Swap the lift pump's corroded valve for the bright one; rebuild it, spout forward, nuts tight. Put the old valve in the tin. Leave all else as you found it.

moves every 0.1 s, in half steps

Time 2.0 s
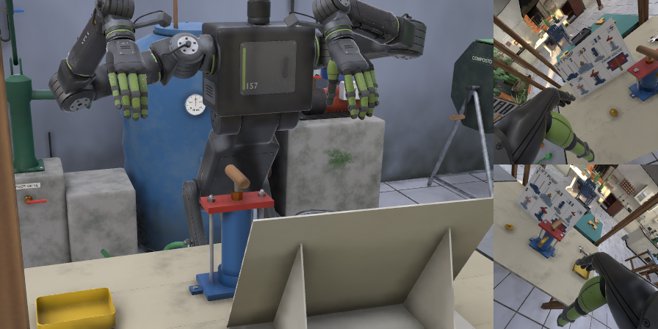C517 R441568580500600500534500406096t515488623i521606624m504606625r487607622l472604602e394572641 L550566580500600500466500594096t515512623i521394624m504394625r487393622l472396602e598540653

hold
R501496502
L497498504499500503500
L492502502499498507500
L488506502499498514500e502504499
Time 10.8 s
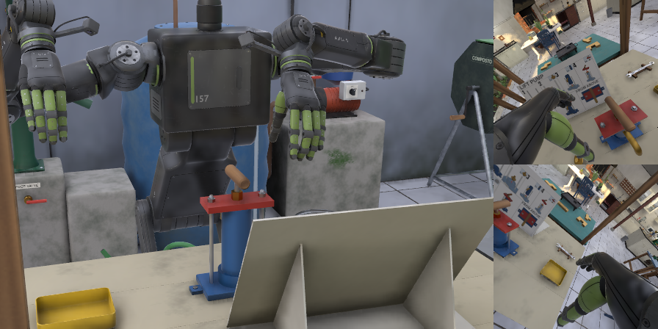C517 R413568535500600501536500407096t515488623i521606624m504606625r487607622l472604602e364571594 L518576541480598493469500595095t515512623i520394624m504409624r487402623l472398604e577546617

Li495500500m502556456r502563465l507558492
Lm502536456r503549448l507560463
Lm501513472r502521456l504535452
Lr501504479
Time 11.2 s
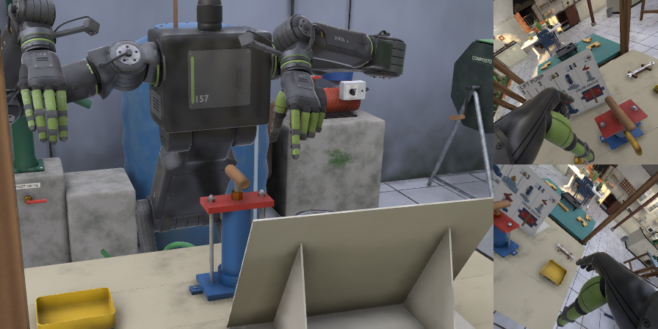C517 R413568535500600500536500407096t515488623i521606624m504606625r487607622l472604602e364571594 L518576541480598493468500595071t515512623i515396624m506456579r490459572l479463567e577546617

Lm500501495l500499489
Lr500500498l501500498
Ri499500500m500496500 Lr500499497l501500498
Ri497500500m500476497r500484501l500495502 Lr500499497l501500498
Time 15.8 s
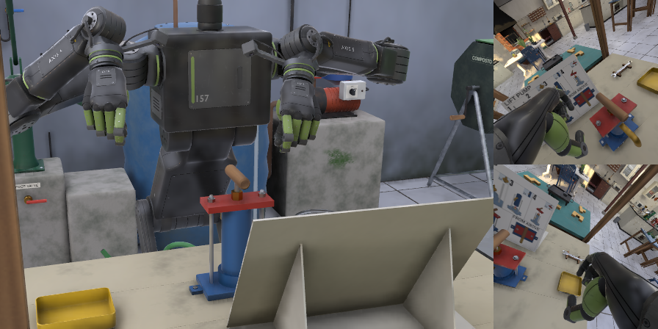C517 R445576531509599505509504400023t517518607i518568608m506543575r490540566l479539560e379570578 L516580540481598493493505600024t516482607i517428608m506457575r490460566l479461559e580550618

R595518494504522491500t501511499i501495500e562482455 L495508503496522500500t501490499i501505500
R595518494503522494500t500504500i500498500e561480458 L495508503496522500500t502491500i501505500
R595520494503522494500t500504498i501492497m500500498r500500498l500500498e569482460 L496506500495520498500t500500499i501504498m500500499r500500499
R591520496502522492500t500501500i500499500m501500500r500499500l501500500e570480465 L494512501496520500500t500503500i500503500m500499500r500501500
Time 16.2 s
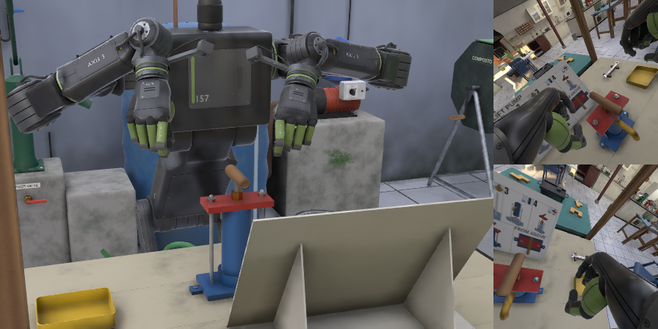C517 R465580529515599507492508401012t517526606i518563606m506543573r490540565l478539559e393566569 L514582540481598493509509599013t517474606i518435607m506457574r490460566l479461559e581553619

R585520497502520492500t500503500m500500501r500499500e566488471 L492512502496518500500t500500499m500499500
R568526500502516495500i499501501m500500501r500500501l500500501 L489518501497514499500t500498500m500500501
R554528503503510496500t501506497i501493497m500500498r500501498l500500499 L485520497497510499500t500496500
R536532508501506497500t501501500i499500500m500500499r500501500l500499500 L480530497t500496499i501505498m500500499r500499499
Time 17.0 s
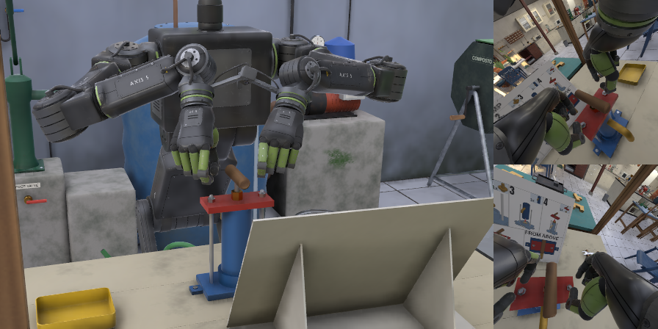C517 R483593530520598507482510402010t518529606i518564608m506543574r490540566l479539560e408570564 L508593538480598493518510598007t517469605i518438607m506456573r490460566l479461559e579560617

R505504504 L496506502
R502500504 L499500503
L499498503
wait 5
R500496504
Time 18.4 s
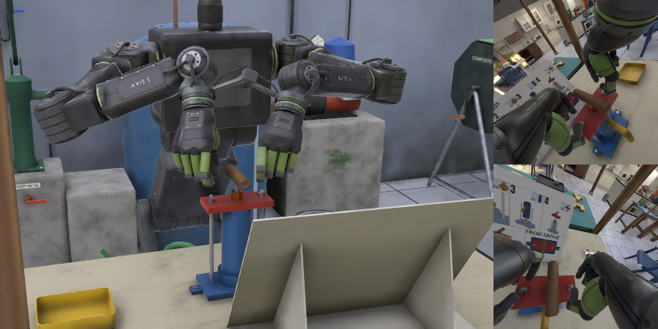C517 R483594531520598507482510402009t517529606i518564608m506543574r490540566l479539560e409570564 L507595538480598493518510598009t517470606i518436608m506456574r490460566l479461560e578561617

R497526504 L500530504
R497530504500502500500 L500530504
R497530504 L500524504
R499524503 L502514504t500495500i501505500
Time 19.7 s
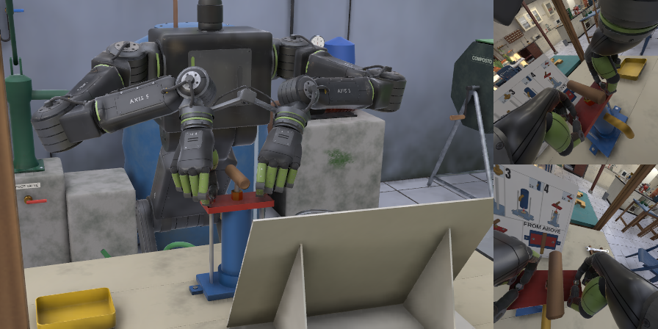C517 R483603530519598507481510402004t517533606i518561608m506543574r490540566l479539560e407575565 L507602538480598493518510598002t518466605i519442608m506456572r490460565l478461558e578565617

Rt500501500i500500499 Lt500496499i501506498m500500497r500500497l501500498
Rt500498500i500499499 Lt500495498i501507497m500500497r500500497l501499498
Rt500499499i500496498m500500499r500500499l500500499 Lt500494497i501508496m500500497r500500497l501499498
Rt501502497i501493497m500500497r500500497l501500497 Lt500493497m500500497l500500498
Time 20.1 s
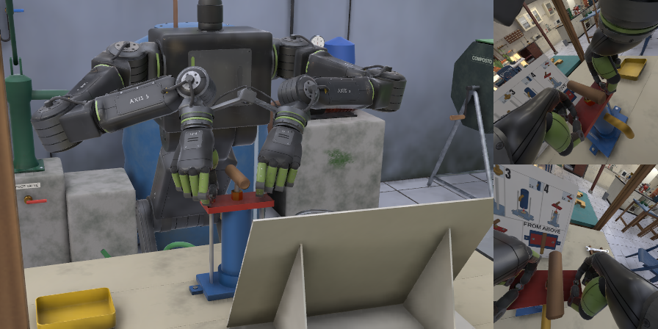C517 R482603530519598506481510402003t517533606i518560608m506543574r490540566l479539560e407575565 L507601538480598493518510598002t518466606i519442608m506456568r490460561l479460555e578565617

Rt501506497i502491496 Li501509496m500500497r500499498l500500498
Rt501506497m500500497r500500497l501501497 Lt501492496i502510495m500500497r500499498l500500498
Rt501506498i502490496m500500497r500500497l501500497 Lr500499498l500499498
Rm500500497 Lm500499498r499499498l500499498
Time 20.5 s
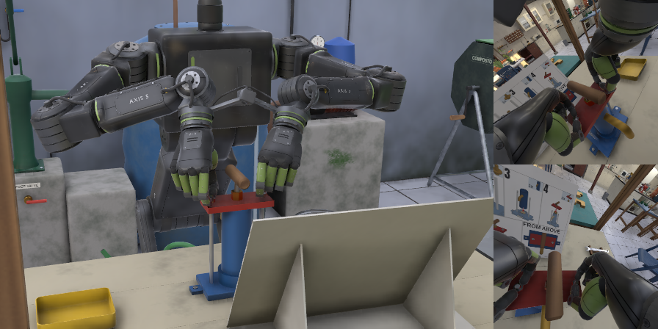C517 R482603530519598506481510402001t518535605i519559608m506543570r490540562l479540556e407575565 L507601538480598493518510598002t518466606i519442608m506456565r490459558l479460553e578565617

Rm500500497r500500497l500500498
Rm500500497r500500497l500500498
R503498505497488499500m500500497l500500498 Lr500499499l500499499
R503498505495468498500m500500497r500501497l500501498e474496507
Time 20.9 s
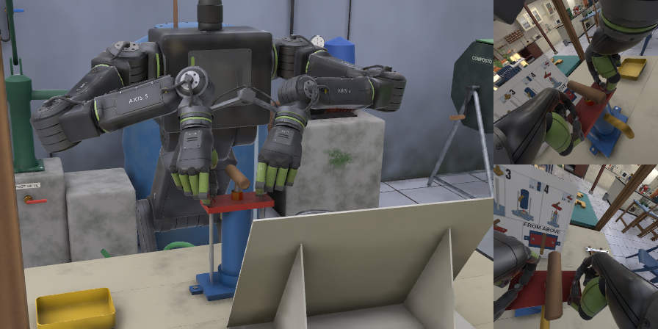C517 R482603530520598506483510402001t518535606i519559609m506543566r491540559l479539553e406575565 L508601538480598493518510598002t518466606i519442608m506455563r490458557l478459551e578565617

R503500505491448496500 L500500504500494500500
R505500504486432496500t500506497m500501498l500501499 L500500504503486501500
R505500504485426497500 L500500504505474502500e492494493
R506500506485424497500i501491494r499501499l500501499 L501500506508464502500
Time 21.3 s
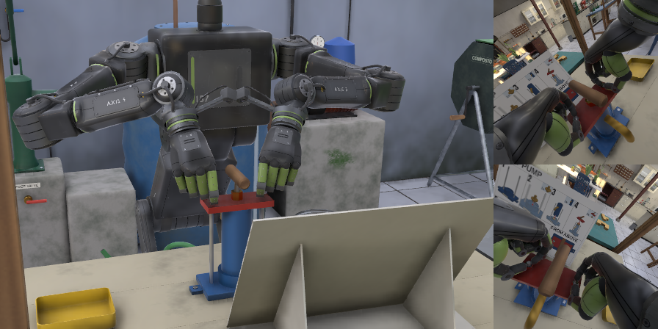C517 R482603530519598506528501404001t518535605i519559609m506544564r491541557l479541552e395575569 L507601538480598493508509599002t518466606i519442608m506455563r490458556l478458551e578564617

R504502507486424494500 L501500506511448503500
R504502507486424494500 L501500506514430504500
R503500505486430496500 L501500506516416505500e444488464
R503500505488440495500 L501500506519410506500
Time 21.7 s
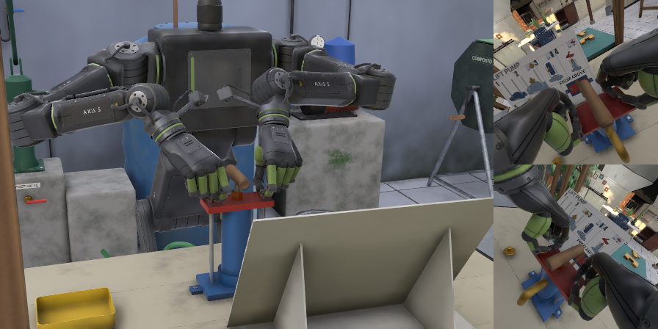C517 R483602530519598507573490432002t517535605i518559608m506544564r490542556l478541551e389575573 L508601538480598493461498592002t518466606i519443608m506455563r490458556l478458551e570562611

R503502505491452496500 L499500507519408506500
R503502505492464498500 L499498507519406506500e417488463
R505502504495474498500 L498500508519406506500e417464468
R506502506497482499500e506508499 L498500508518408504500e413448474
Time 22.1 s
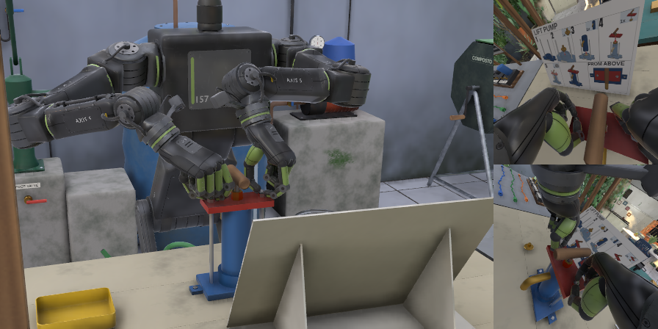C517 R483602530520598506588485456002t517535605i518559608m506544564r490542556l478541551e389576573 L508602538480598493412485546002t518466607i519443607m506455563r490458556l478458551e554558604

R504502507498488501500t501503499i501495498r500501500e505498497 L498498508515426503500t500495498i500505498e427454483
Rt500501500i500500501r500500499 L497498506508458502500t499500500i500500501
Rt500498501i500502500r500499500 L498498505500502500500t500502500i500498500e496488500
Rt500495501i499505500r500499500 L500498504492542498500t500505500i500496500e532486508
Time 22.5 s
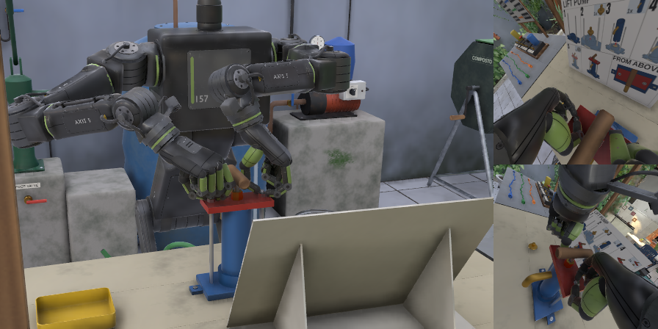C517 R483602530520598507591484461002t517534605i518559609m506544564r490542556l478541551e389575572 L507602539481598493403482516003t518467607i519442608m506455563r490458556l478458551e546552602

R502500504500506500500t500495501 L501498502485574497500t500506500i500493499m500501503r500501502l500501501
R501498502503518501500r500501500 L503498501481596494500t500503500i499494500m500501506r500501504l501502505
R501498502505532502500t500496501i500502500 L503496501478606494500t499500500m500502507l500501503e592496537
R501500502508546502500t500497500 L503498501478610494500m500500506r500501506l501502506
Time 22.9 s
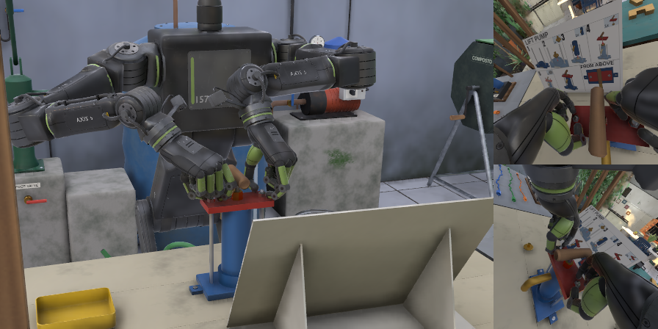C517 R483602530520598506587485453008t517531605i518564608m506544564r490542556l478541551e389575573 L507602539481598493425490566010t518472607i519435607m506456567r490459559l478460554e562550607

R499500503512562505500 L500496500479606495500i499500500m500500505
R499498503516578505500t500498500 L500498500479600495500r500501505e570518542
R499496503518592504500e536506483 L502498499480592497500m500500502r500500502l500500502
R499496503519604506500i500501500m500500501 L502498499482584496500r500500502
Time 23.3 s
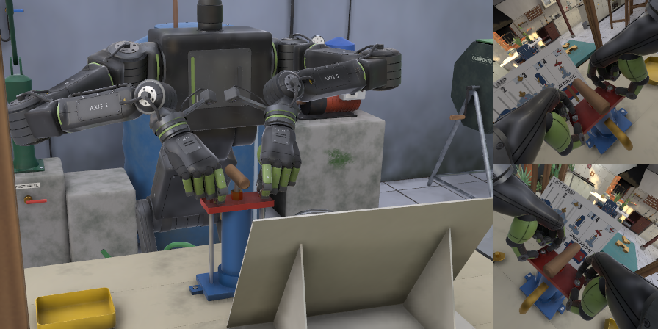C517 R483603530520598507547497412011t517528605i518564608m506544564r490542556l478541551e391574571 L507602538481598494500506600010t517471607i518435608m506457573r490460565l479461558e577553616

R501496502520610507500t501501501m500499505r500498503l501498503 L500496500485572497500
R501494502520612507500m500500506r500498506l501498505 L503496501488554499500
R502496504522610506500t501504501i501494499m500499509r500499509l501498508e599472465 L503498501491538500500t500495500i501505500
R501496506523610508500t500504501m500500507r500500507l500499506e591436467 L500498500493526499500
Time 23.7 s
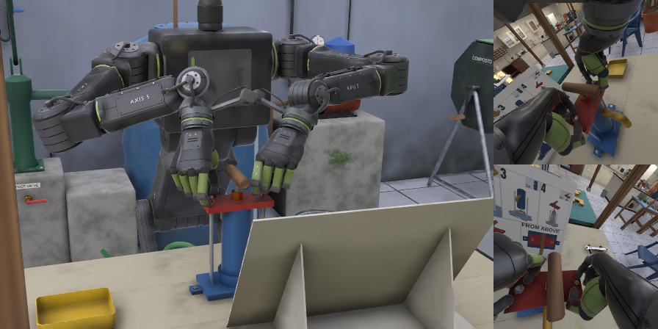C517 R483603530521597507468513406009t518530606i518564608m506544570r490540562l479539556e409574564 L507602538481598493541514590008t517470607i518436608m506457574r490460566l478461559e580556619

R498496505518594508500t500504500i500495500e575428475 L498496501496518500500
R498496505510558506500t500503500i500501500 L499498503i500505500
R500498504505524504500e520482496 L500498504500502500500t500504500i500505500
R499498503t500502500 L499498503i500505500
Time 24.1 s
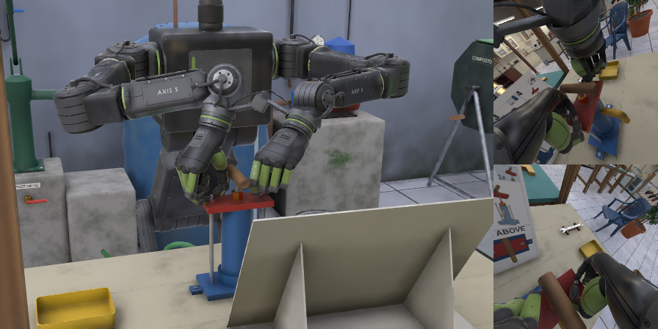C517 R483603531520598506429519432003t518534606i518561608m506544574r490540566l479539559e419564561 L507601538480598493548516586002t517466607i518441608m506457574r490460566l478461559e581557619

Rt500502500 Lt500500499i500502499
Rt500503500 Lt501494498i501505497m500500498r500500498l501500498
Rt500498500i499500500 Lt501491496i502507495m500500497r500500497
Rt500501499i500497499m500500499r500500499l500500499 Lm500500497r500500497l501500497
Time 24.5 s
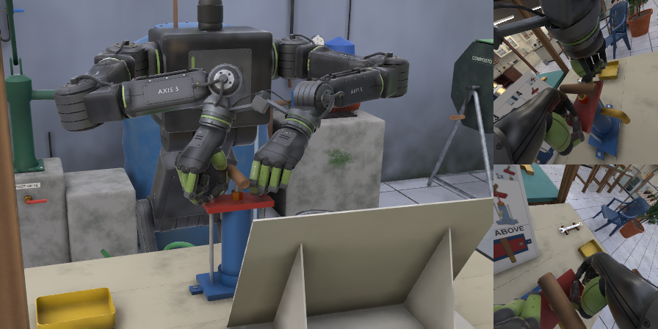C517 R483603531519598506429518432002t518535607i518562608m506544574r490540566l479539559e419563561 L507601538480598493548516586002t518466606i518442608m506457572r490460564l479461558e580557619

Rt500502498i500496498m500500497r500500498l500501498 Lt501492496i502509495m500500497r500500497
Ri501496498r500500497l501500497 Lt500492497m500500497r500500497l501500498
Rt501504498i501496499m500500497r500500497l501501497 Lm500500497r500500497l501500498
Rm500500497r500500497 Lm500500497r500500497l500500498
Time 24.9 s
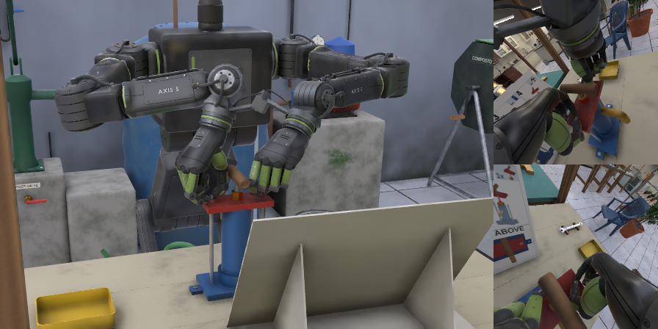C517 R483603531519598506429518432001t518535606i518560607m507544571r490540563l479539557e419563561 L507601538480598493548516586001t518466606i519442608m506457568r490460561l479461555e581557619

Rt501505497i501495498m500500497r500500497l500500498e502490499 Lm500500497l500500498
R502498504497488499500t500506497i500494498m500500497r500500497l500500498 Lm500500497r500499497l500500498
R501498502494460497500t500507496m500500497l500500498
R501498502488432495500t500508496i501493497m500500497r500501498l500501498 L500498504500496500500m500499498l500499498
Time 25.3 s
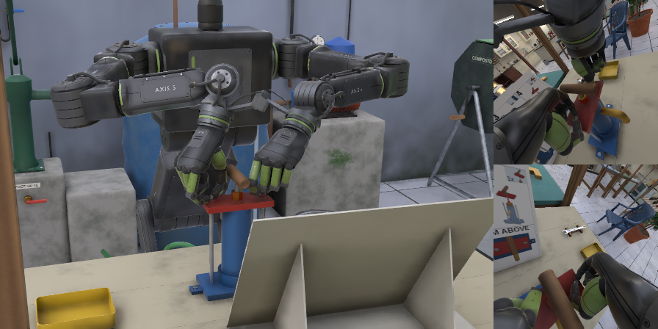C517 R483603531520598507438518423001t518536606i518560607m507544568r490540560l479540554e416562561 L507601538480598493548516586001t518465606i519442608m506457565r490459558l479461553e581557619

R501500502483408493500t501508496i502492496m500500497r500501498l500501498e416496518 L499498503503486501500
R501500502478394494500m500500497 L500498504505472502500t501493496m500499498r499499499e495486496
R502500504478390494500m500501498r500501498l500501498 L500500504508458502500
R504500503479392495500 L500500504511444503500l500499499
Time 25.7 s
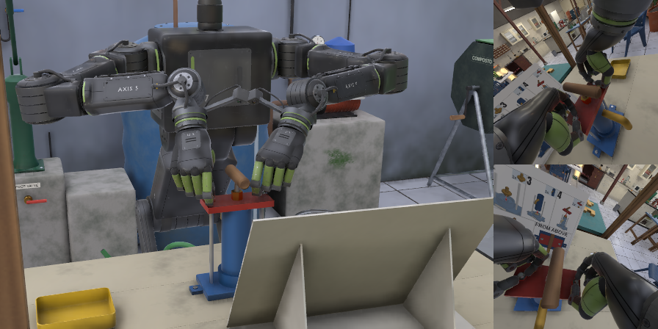C517 R482603530520598507507506400001t517536605i519560608m507544564r490541558l478541552e397562566 L507601538480598493531512594002t518465606i519442608m506455563r490459557l479460551e580555618

R505502504481398494500 L501500506514424506500r500499499e472504478
R505502504483406493500m500501499r499501499 L501500506519408506500
R506502506486414494500 L501500506522398506500
R506502506486424496500 L501500506522392506500
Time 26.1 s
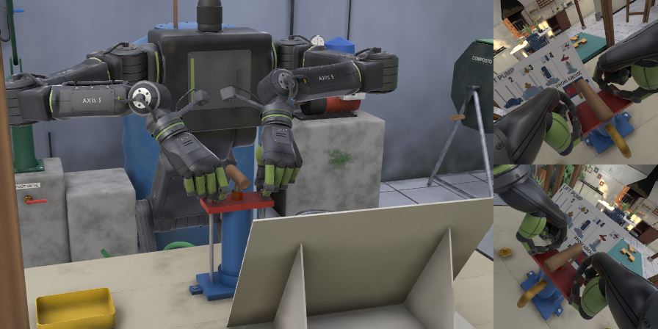C517 R482602530519598507569491429001t517536605i519560608m507545563r490542556l478541551e387564572 L508601538480598494468499595002t518466606i520442608m506455563r490458556l478459551e572554612

R506502506488442495500 L501500506521390505500e409486454
R506502506491458496500 L501498506523388506500e399482457
R506502506496470497500 L499498507523388506500
R506502506497480499500t502505499i501494497 L499498507519398506500t500494497i500506498r500499500
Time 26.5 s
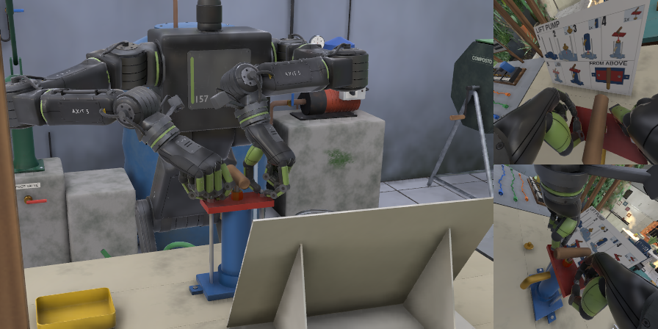C517 R482602530520598506589484456002t516536605i519560608m507545563r490542556l478541551e387566572 L508601538480598493410485541002t518466606i520443607m506455563r490458556l478459551e553552604

R507502508500490500500t501501499i500498499 L498498508514434504500t500498499i500502499r500499500
Rt500499500i500501500 L498498505505478502500t500501500i500498500r500501500
Rt500497500i500504500 L498498505495526498500t500504500i500496500r500501500e519492506
R503502505501502502500t500496501i500505500 L500500504486562496500t500506500i500495500
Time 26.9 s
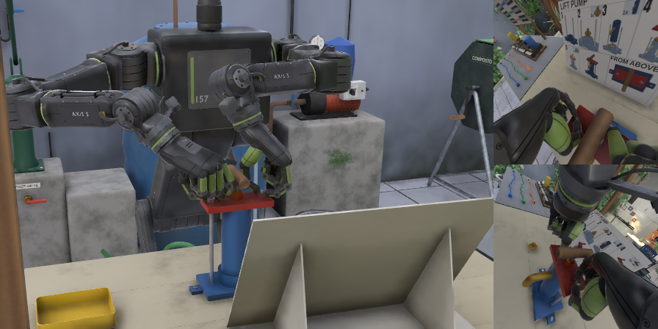C517 R483602530520598506590484461003t516535605i519560607m507545563r490542556l478541551e387566572 L507602539480598493403482516003t518466606i519441607m506455563r490458556l478459551e547552602

R502500504503512501500i500504500 L504498503484588495500t500504500
R504498503505526502500 L504500500481602494500i500497500m500500501r500500501l500500501e588496532
R504498503508540502500t500497501i499502501 L503498501478608494500i499498500m500501506r500500503l500501501
R501500502511552503500 L501498502478608494500m500501508r500501504l500501504
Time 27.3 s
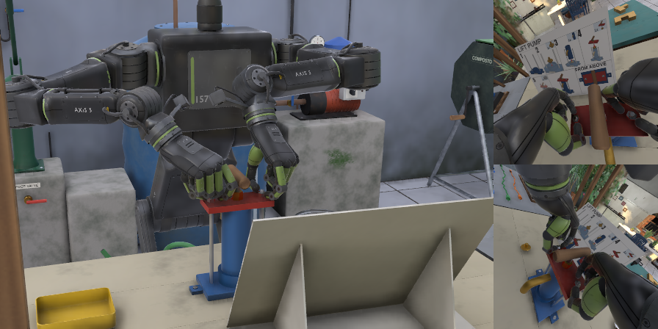C517 R483603530520598507582487445008t516532605i519564608m507545563r490542556l478541551e386565572 L508602539481598494442494581010t518471606i519436607m506456564r490458557l478459551e565551609

R499500503514568504500 L501498502479600495500i499499500m500501508r500501507e572514541
R499498503514580506500 L501496502480590497500i499500500m500500506l501501506
R499496503517592507500 L500494500483582498500r500501504
R500496500519604506500 L500498500485576497500m500500502r500500502l501501504
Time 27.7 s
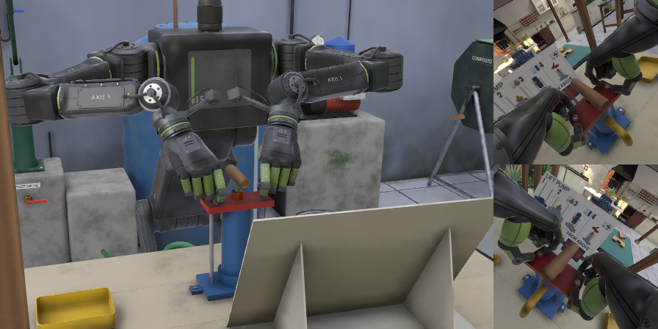C517 R483603530520598507540499408009t516531605i518565608m507545563r490542556l478541551e390564570 L507602539481598494506508600010t518471606i518436607m506457573r490459564l479461557e578554616

R500494500519612506500m500499505r500500503l500500503 L502498499487564498500m500500501r500500502
R498494501520612507500t501501501i499497500m500498511r500498509l501498508e596490464 L503496501490548499500t499498500i500502500
R499496503523612508500t501504501i500495500r500498509l501498508 L503496501491532500500t499495500i500505500l500500501
R498498505523610508500i500495500e596472476 L500496500494522501500
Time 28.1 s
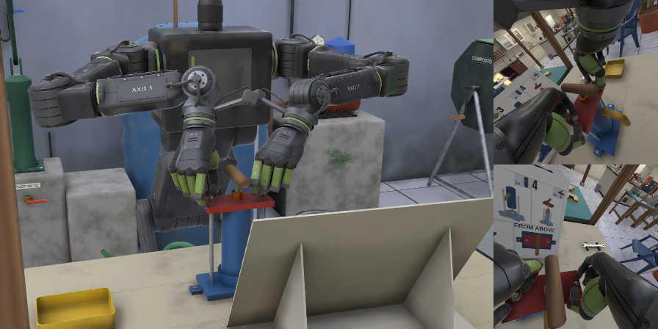C517 R482603530521598506460514409006t517532606i518562608m507543572r490540564l479539558e409563563 L507601538481598493543515589007t517469606i518437608m506457574r490460566l479461559e581557619

R499498507515580508500i501495500e571458484 L501498502497514499500i500505500
R498498505507540505500t500497500i500495501r500500501 Lt500498500i500505500
R497498504504514503500i500498500e512482498 Li500501500e499500498
R497498504503502501500t500501498i500498498 Lt500502500
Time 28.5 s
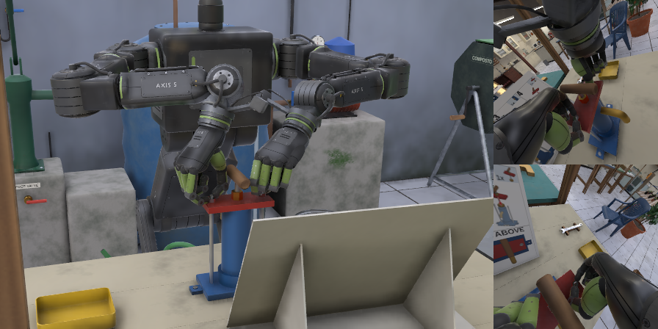C517 R482603530520598506429519432004t517532607i518557608m507543574r490540566l479539559e417556561 L508601538481598493548516586002t517466606i518441608m506457574r490459566l479461560e581558619

R502498504497478499500t501504498i501497497m500500497r500500497l500500498e488480502 L500500504t501500499i501503498m500500499r500500499l500500499
R504498503490448499500t501505498 Lt501496497i501507496m500500497r500500497l501500497
R503498501484420495500t501505499i501495498m500500497l501500497e432492514 L501498502501492502500t501493496i502509495
R501500502483402493500t501505498i501493497m500500497r500500497 L502498504504480503500m500500497r500500497
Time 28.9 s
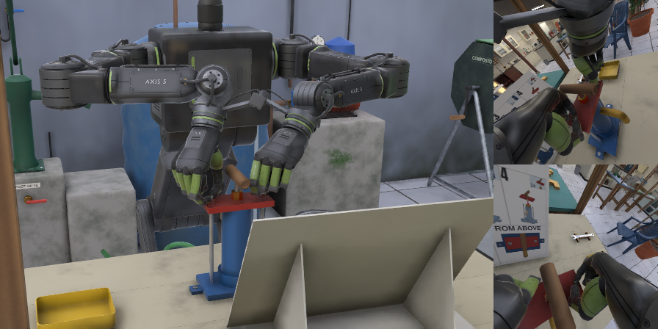C517 R482603530520598506456515411002t518534606i519558607m507543571r490540563l479539557e409553562 L507601538480598493546515587001t518465605i518441608m507457571r490460564l479461557e581557619

R504500503481392494500t500506498m500500497l501501498 L502498504508466502500t501493497i502509495m500500497r500500497l501500497
R505500504479390495500i501491496m500500497r500500497l500500498 L500500504510454501500m500500497
R505502504478394494500t501507497i502491495m500500497r500500497l500500498 L501500506513436502500m500500497r500500497e480498484
R506502506481402494500 L501500506516420505500m500500497r500500497l500500498
